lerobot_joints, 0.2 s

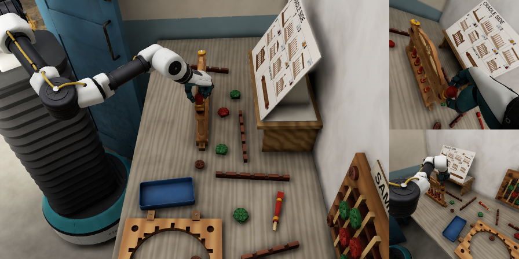R joints 2 70 96 66 -58 6, 458 -540 244, -1 0 -100, 100 1 -1, 29, tips 16 24 124, 25 69 126, 7 68 125, -10 42 56, -22 42 51. Torso joints 448. Base. Camera 13 -1303 1024, 33 60 -73, 84 -54 -6
{"j1.pos": 2.2, "j2.pos": 69.5, "j3.pos": 96.0, "j4.pos": 66.0, "j5.pos": -57.7, "j6.pos": 5.8, "grip.pos": 31, "thumb_x.pos": 15.9, "thumb_y.pos": 23.9, "thumb_z.pos": 124.0, "index_x.pos": 25.1, "index_y.pos": 68.6, "index_z.pos": 125.8, "middle_x.pos": 6.8, "middle_y.pos": 67.9, "middle_z.pos": 124.6, "ring_x.pos": -10.0, "ring_y.pos": 42.4, "ring_z.pos": 56.1, "little_x.pos": -21.8, "little_y.pos": 41.7, "little_z.pos": 51.3, "t1.pos": 448.0, "forward.pos": 0.0, "left.pos": 0.0, "turn_left.pos": 0.0}

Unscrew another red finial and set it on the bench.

{"j1.pos": 2.3, "j2.pos": 64.1, "j3.pos": 101.0, "j4.pos": 45.1, "j5.pos": -65.7, "j6.pos": 33.8, "grip.pos": 28, "thumb_x.pos": 15.8, "thumb_y.pos": 24.0, "thumb_z.pos": 124.0, "index_x.pos": 24.6, "index_y.pos": 67.4, "index_z.pos": 125.4, "middle_x.pos": 6.7, "middle_y.pos": 65.2, "middle_z.pos": 123.6, "ring_x.pos": -10.5, "ring_y.pos": 42.0, "ring_z.pos": 56.6, "little_x.pos": -21.2, "little_y.pos": 40.9, "little_z.pos": 51.9, "t1.pos": 447.9, "forward.pos": -0.1, "left.pos": 0.0, "turn_left.pos": 0.0}
